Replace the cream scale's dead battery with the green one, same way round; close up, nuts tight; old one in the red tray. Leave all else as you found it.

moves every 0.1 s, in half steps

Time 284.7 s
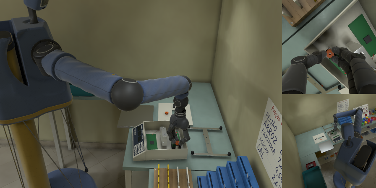C530 R551745540500600500433500574012t500482675i515516678m485517677e487622461

R497498501500596500500e500506500
R497496501500596500500
R497496501500596500500
R497498501500596500500e500506500
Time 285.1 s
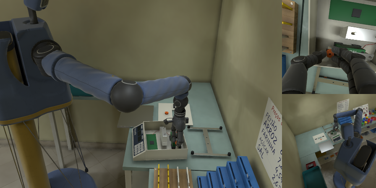C530 R551745539499600500497500600012t500482675i515516678m485517677e486624461

R497496501501596498500
R498496504501596498500
R499498502500588500500e502502501
R499496502500554500500
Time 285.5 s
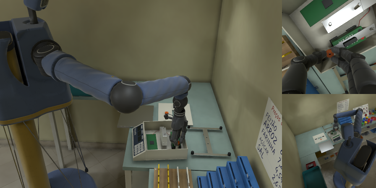C530 R550745540500600500558500581012t500482676i515516678m485516677e486625460

hold
hold
Rt500509497
Rt500504499i500497499m500497499
R499496502500496500500t500499500i500501500m500501500
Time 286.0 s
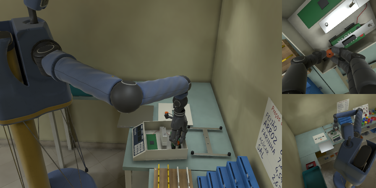C530 R550745540500600500561500579013t500481676i515516678m485517677e486624460

R499494502500492500500t500499500i500502500m500502500
R499492502501484498500t500498500i500503500m500503500
R499492502501454498500t500498500i500503500m500503500
R499494502500422500500t500498499
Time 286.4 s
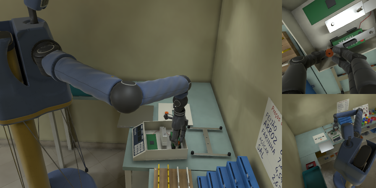C530 R551744540500600500540500592019t500478676i515519678m485520677e486624460

R499496502500406500500e503496503
R499496502498406499500
R499496502498404499500i500502500m500501500
R497496501500404500500t500500501m500502500e503494503
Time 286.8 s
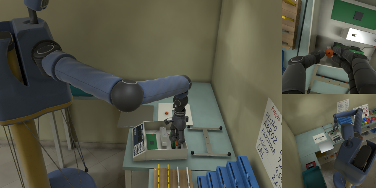C530 R551744540500600500471500596021t500477675i515521678m485521677e486624461

R498498499500404500500t500499501i500502500
R500496500498404499500m500502501
R499498502498402499500
R498496504500402500500e502494501
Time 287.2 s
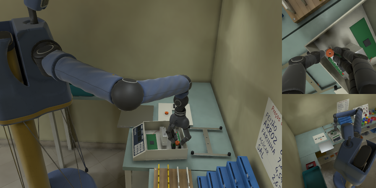C530 R551744540500600500415500553024t500476676i515522678m485523678e487623461

R497496503500400500500
R497496503500400500500
R497498503500400500500e503494503
R499496502501400498500
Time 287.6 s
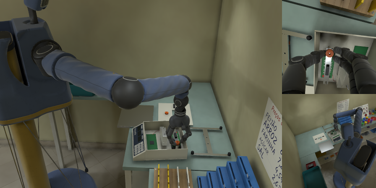C530 R551744540500600500402500482024t500476676i515522678m485523678e487621462

R498494504499400497500
R497496503498402499500e505494504
R497496503500400500500
R497496503500400500500
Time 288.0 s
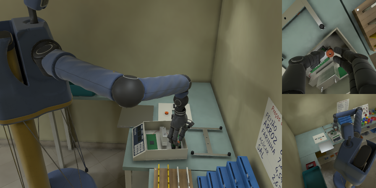C530 R551744541500600500439500421024t500476676i515522678m485523678e487620462

R496498500500400500500e500496500
R496496500498400499500
R495496502498400499500
R495498502500400500500e500494500
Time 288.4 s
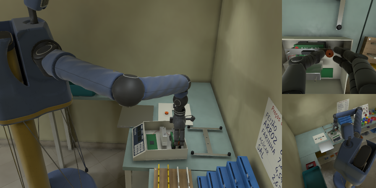C530 R551744541500600500508500400024t500476676i515522678m485523678e488619462

R496498500500400500500
R496500500500400500500
R497500501500422500500e503498503
R497500501500462500500
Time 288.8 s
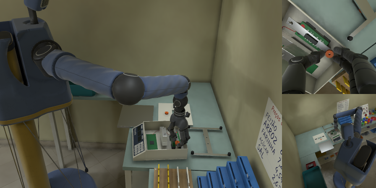C530 R551745541500600500565500424024t500476676i515522678m485523678e488618463

hold
hold
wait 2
Rt500503500i500496500m500495499
R498496499500504500500t500504500
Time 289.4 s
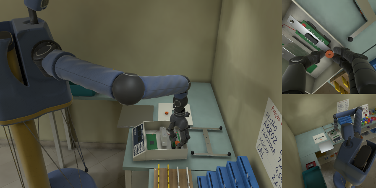C530 R551745541500600500565500424021t500477676i515521678m485521678e488617463

R498496499500508500500t500504500i500495500m500495500
R497496501498510499500t500501500i500500499m500501500
R497496501499510497500t500504498i500498499m500498499
R497496501501514498500t500508497i500496498m500495498
